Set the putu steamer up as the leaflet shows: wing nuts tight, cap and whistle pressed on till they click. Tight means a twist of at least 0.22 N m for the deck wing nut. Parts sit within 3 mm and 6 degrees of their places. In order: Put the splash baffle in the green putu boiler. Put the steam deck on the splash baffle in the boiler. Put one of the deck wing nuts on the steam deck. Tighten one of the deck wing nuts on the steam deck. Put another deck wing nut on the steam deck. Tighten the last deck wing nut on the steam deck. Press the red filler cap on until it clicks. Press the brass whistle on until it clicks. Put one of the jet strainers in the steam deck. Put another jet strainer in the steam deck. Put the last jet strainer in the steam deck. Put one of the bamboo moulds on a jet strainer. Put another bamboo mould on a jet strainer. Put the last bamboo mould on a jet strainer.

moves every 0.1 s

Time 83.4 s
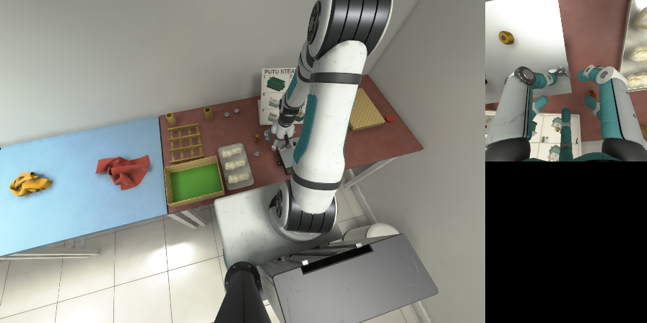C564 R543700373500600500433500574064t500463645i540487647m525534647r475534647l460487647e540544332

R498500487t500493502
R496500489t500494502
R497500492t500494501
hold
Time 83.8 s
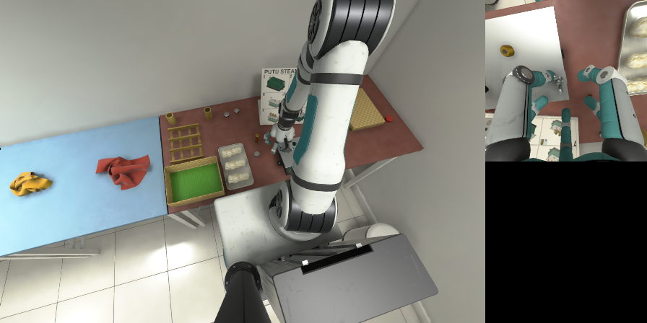C564 R542700370500600500433500574068t500457647i540487647m525534647r475534647l460487647e540543331

hold
hold
R495499497t500500501
R491499496t500501500
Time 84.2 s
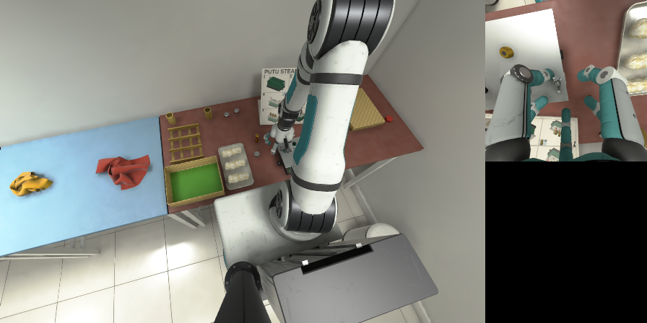C564 R541700369500600500433500574070t500455647i540487647m525534647r475534647l460487647e539543331

R489499497t500502500
R489500499
R493500499t500504499
hold
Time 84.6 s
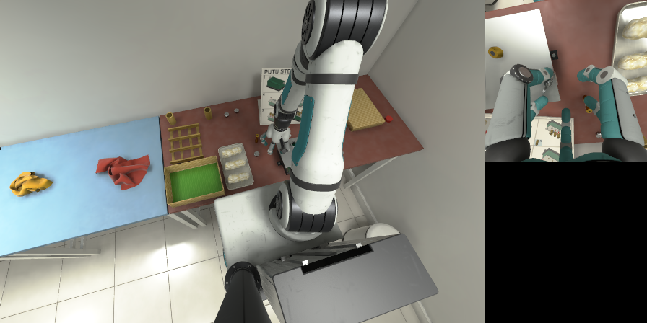C564 R538700369500600500432500574071t500453648i540487647m525534647r475534647l460487647e537543331

R498499499t500507499
Rt500508499
Rt500509498
R495499501t500509498
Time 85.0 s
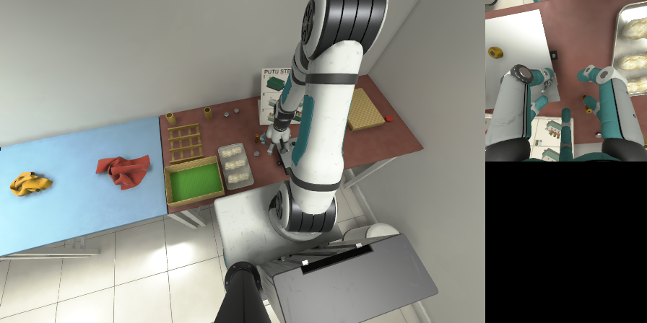C564 R538700369500600500432500574070t500454648i540487647m525534647r475534647l460487647e537543331

R493499503t500510498
R494499503t500511498
Rt500512497
Rt500514497
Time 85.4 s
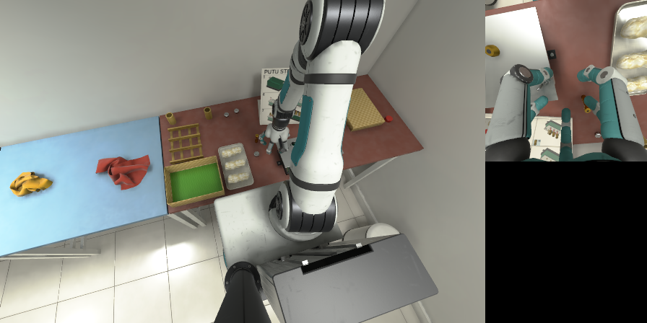C564 R536700369500600499432501574071t500453648i540487647m525534647r475534647l460487647e536543332

Rt500515496
Rt500508498i498501500m499498500r501499500l502501500
R501499499t500507498i496501499m497496499r502497499l504502499
R505499497t500514496i485505495m491487495r509488495l515505495
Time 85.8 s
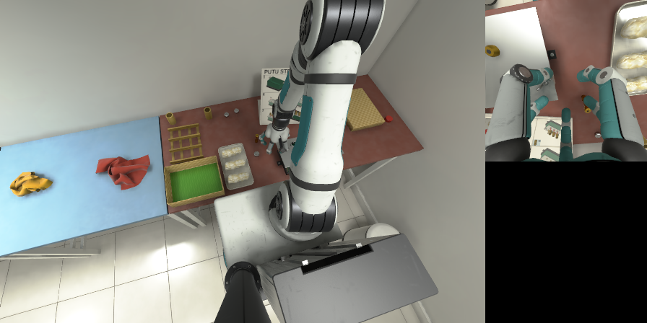C564 R537700369500600499432500574069t500454647i539487647m524532647r476533646l461488647e536543331

R509498497t500522493i475508490m484479489r516479490l525508489
R510496499t500524491i473509487m483477486r517476487l528509486
R507489501t500500501i510497504m507509504r494509504l489496504
R504483502t500495503
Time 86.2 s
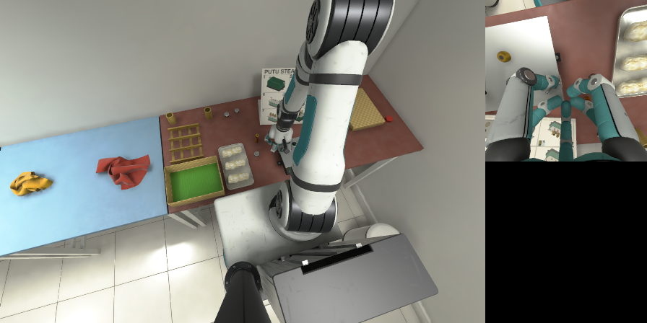C564 R540699368500600499433500574028t500467644i517495638m510513637r490514638l484495637e539542330

R507479502t500492504
R515479502500501500500t500496501l491497503
R529482504t500499500m502503501
R543487506500501500500t500501499
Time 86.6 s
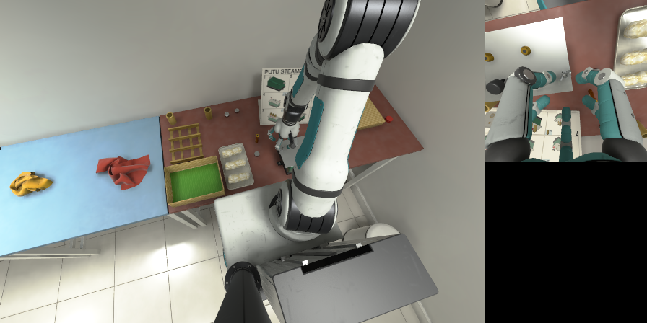C564 R547690370500600500433500575062t500460647i536488646m523531646r478531646l463488647e542537323

R553491508500502500500
R558494509500503500500
R561497509500503499500
R561498509500503499500
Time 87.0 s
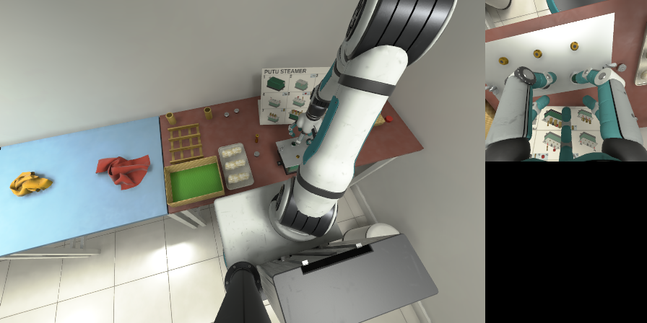C564 R571688374499600500436499577061t500461646i537488646m523531647r478532646l463488647e553539323

R560499509
R561500510500503499500
R561500509500503499500
R560500509500503499500
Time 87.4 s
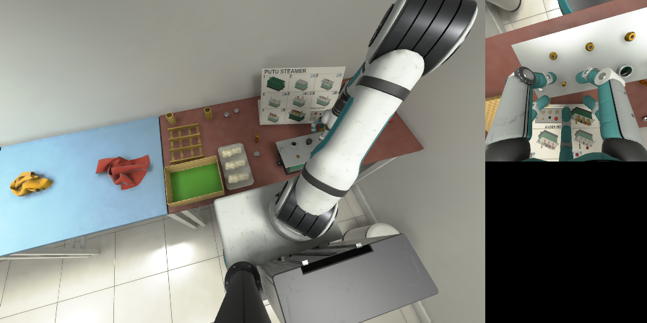C564 R597688378499600500439500579061t500461646i537488646m523531647r478532646l463488647e566545325

R560500509500503499500
R559501509500503499500
R558503509500503499500
R557505509500503499500
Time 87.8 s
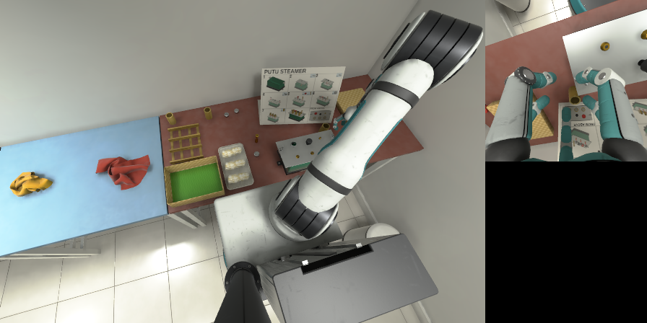C564 R623689383499600499443500582061t500461646i537488646m523531647r478532646l463488647e578554327

R552509508500503499500
R546514507
R540520506501502499500
R536526505501502499500
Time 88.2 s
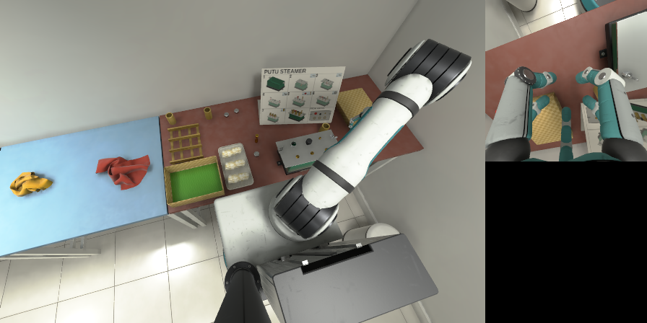C564 R644695386499600499446500584061t500461646i537488646m523531647r478532646l463488647e589568330

R528531504500502499500
R520533502
R510530501501501499500
R504525500501501499500
